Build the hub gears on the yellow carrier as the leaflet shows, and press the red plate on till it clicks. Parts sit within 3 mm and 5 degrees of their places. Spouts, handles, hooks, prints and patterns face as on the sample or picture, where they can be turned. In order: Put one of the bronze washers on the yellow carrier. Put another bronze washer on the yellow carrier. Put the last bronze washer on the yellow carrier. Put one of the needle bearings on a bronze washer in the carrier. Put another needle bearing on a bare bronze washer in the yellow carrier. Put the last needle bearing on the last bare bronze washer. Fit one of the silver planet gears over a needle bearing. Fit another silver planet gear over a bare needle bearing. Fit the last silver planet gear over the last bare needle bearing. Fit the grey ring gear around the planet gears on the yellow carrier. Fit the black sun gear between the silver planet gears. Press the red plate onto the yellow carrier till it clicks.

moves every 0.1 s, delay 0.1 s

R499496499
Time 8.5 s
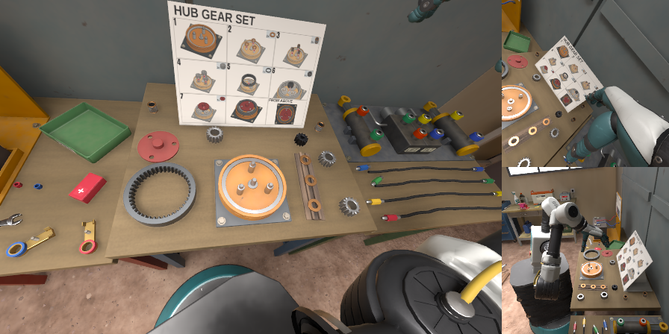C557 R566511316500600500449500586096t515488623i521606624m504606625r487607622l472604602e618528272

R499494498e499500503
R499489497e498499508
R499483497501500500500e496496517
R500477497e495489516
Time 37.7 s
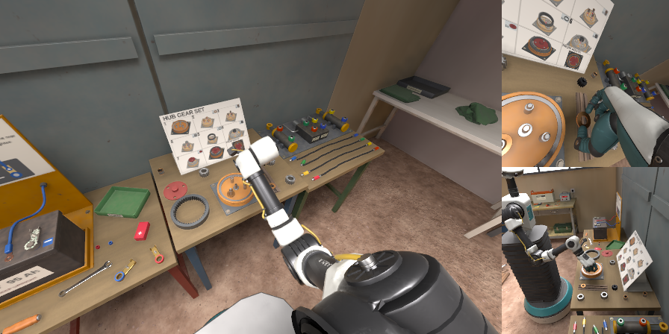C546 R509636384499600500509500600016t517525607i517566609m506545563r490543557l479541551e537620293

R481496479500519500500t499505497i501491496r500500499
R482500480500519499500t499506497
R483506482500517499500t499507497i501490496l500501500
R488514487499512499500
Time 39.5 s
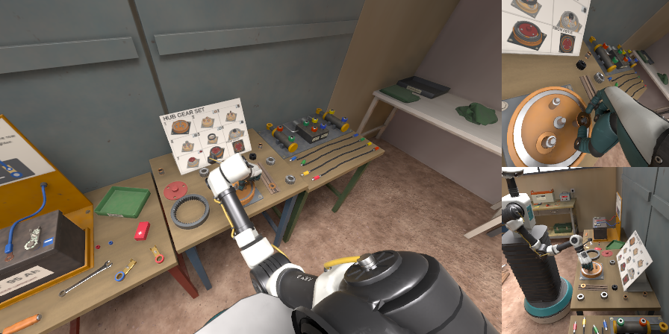C546 R499645374500600500543500590015t517525607i517566609m506544565r490543558l478541552e517623281

R500502499
R500501499
R500500499
hold
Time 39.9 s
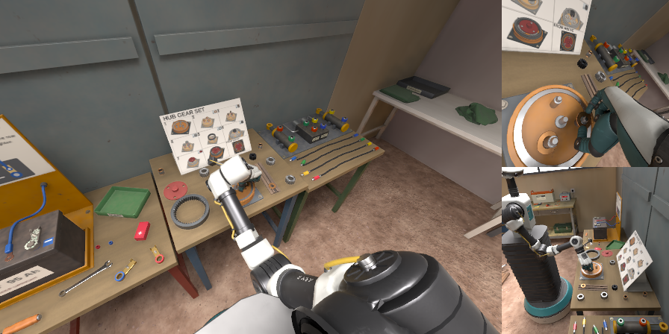C546 R499647374500600500543500590015t517525607i517566609m506544565r490543558l478541552e518623281

hold
R500503499
R500508499
R500511499
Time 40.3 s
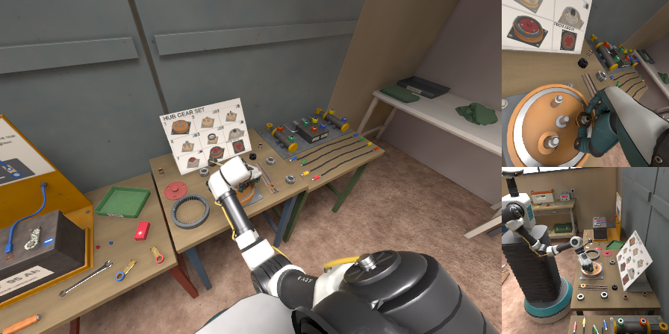C546 R500648374500600500543500590015t517525607i517566609m506544565r490543558l478541552e518623281

R500511499
R500507499
R500503499
Ri501493497
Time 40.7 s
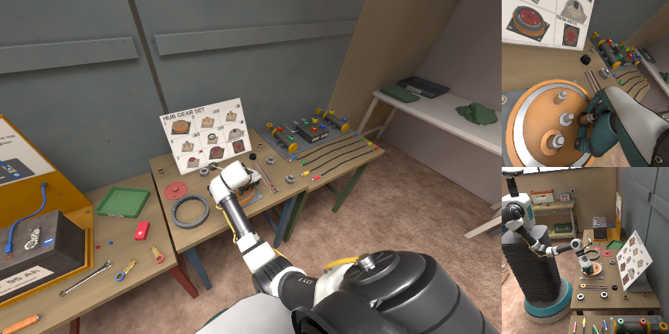C546 R500652374500600500543500590015t517525607i517566609m506544564r490543558l478541552e519624279

Rt499504498
Rt499503498l501500500
Ri501494498
hold
Rt499502499i500497499
Rt500500501i500499500l499500500
Rt500498500i500502500
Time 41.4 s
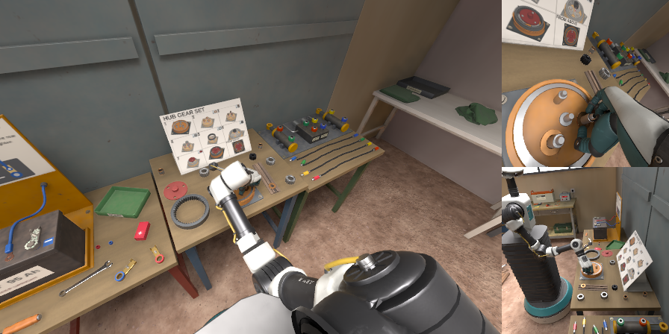C546 R500653374500600500543500590015t517525607i517566609m506544564r490543558l479541552e519624279

Rt500495501i500505500
R499499499t499493499i499511499m500500503r500500502l501500501
R499499499i499508499m500499506l501499504
Rt499498498r500497504
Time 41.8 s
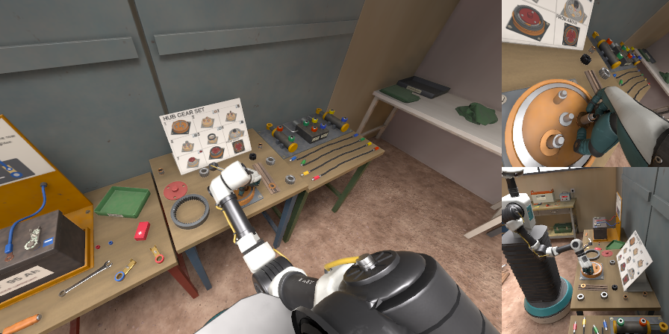C546 R500653374500600500543500590022t517520608i517570608m506544565r490543558l478541552e519624279

Ri499503500m500500505r500498504l501498505
R499497499i500501500m500500506r500500503
R499490499i500499500m500500506r500501503l501499503
R500478500i500499500m500501507r500500502l500500502
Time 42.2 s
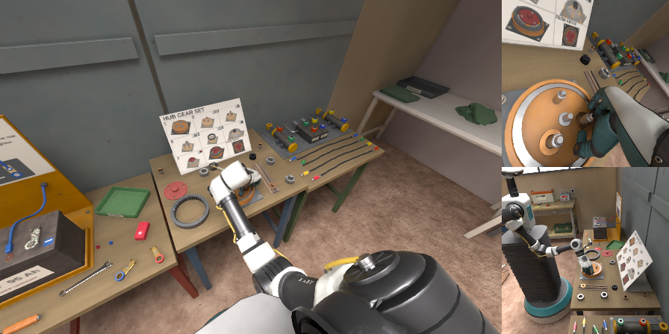C546 R500652374500600500543500590026t516518606i516576608m506543570r490541563l479539558e519624280

R502464500500498500500m500501505r500499503
R508464501500493500500m500500501r500499501
R516475503500487500500m500500498r500499501
R521488504500484500500
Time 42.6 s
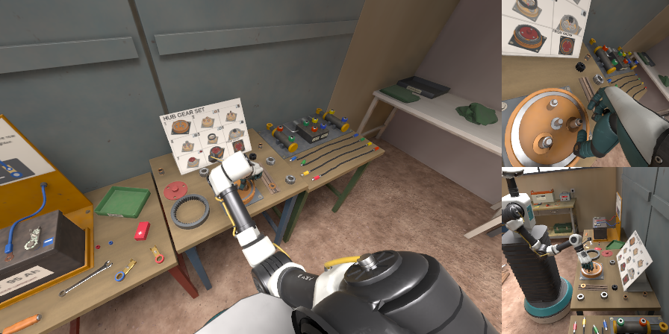C546 R500642374500600500541500591026t516518606i516575608m506544577r490541565l479539559e519623282

R523495504500482500500
R522498504500482500500
R522499504500482500500
R523499504501482500500
